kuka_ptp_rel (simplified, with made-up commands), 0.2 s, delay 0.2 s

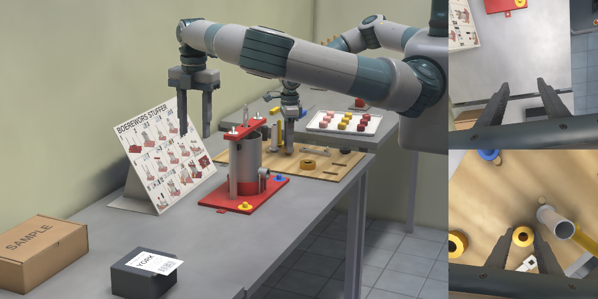R joints 93 51 -121 88 -87 62 6, 625 -407 28, 0 0 -100, 50 -87 0, 41. L joints 121 53 -116 99 -72 87 -51, 598 369 314, 0 0 -100, -100 3 0, 57. Torso joints 703. Camera -260 1982 884, 41 -85 -32, -90 -43 0

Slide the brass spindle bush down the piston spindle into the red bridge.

R: PTP_REL {A1 3.94, A2 0.47, A3 1.24, A4 2.71, A5 1.34, A6 4.18, A7 1.56}
R: GRIP(31.1)
L: PTP_REL {A1 0.03, A2 -0.01, A3 -0.05, A4 -0.01, A5 0.02, A6 -0.02, A7 -0.01}
